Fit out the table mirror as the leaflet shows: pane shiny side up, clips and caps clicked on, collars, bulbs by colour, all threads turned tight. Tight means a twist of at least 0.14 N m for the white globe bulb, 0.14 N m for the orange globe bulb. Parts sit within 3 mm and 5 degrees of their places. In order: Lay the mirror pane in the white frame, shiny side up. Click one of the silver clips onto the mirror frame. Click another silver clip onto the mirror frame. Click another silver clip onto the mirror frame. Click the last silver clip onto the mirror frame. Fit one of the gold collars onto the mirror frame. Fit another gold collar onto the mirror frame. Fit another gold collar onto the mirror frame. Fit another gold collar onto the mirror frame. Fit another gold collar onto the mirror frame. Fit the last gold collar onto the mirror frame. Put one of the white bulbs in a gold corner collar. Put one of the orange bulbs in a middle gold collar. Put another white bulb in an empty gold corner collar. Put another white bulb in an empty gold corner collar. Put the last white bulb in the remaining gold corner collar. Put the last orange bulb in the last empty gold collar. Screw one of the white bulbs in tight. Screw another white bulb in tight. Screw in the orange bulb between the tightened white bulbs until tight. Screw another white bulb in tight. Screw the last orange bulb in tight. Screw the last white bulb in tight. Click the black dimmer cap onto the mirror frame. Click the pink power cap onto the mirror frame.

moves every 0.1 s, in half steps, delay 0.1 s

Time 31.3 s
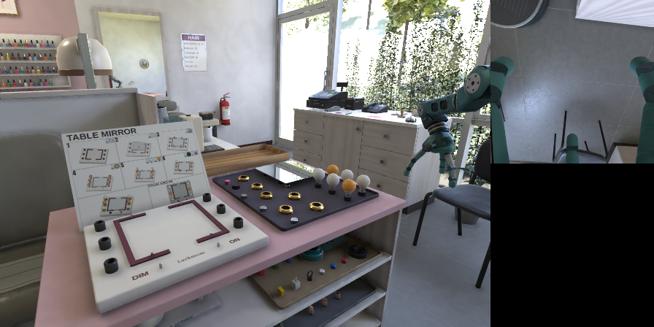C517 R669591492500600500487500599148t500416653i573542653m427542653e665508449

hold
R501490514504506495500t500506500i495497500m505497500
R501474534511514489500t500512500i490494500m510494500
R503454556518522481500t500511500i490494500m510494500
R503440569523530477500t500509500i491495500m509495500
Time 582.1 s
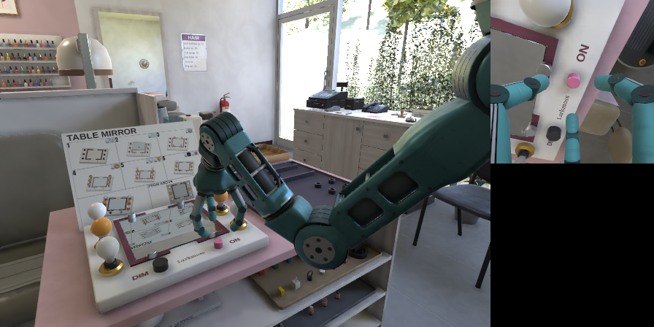C517 R482578398499600500536501407074t500454652i539522652m462522653e531567363

R499418502
R499454502
hold
hold
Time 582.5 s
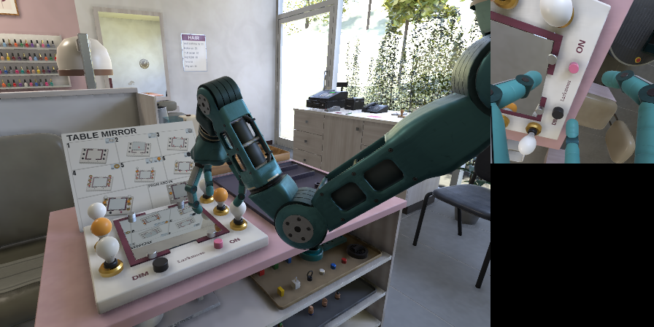C517 R481567398500600500536500407084t500449652i543525652m456525653e525562365

hold
hold
hold
hold
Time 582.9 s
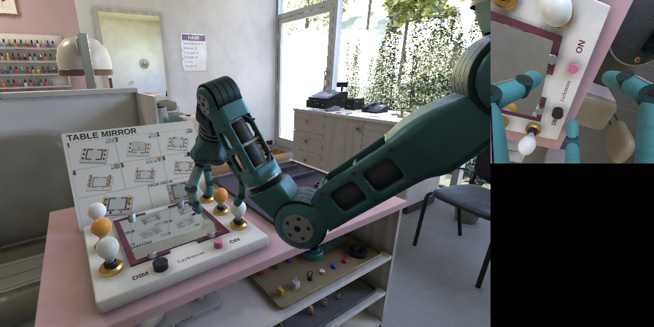C517 R481567398500600500536500407084t500449652i543525652m456525653e525562365

hold
hold
hold
hold
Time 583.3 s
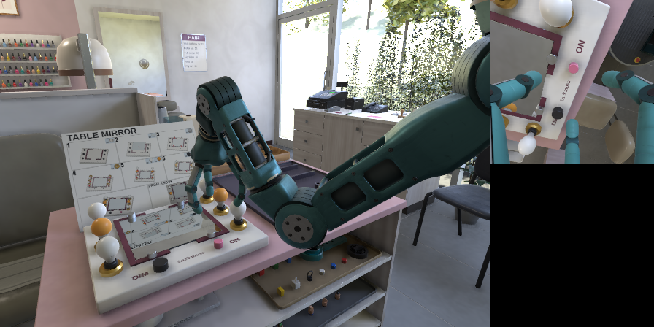C517 R481567398500600500536500407084t500449652i543525652m456525653e525562365

done
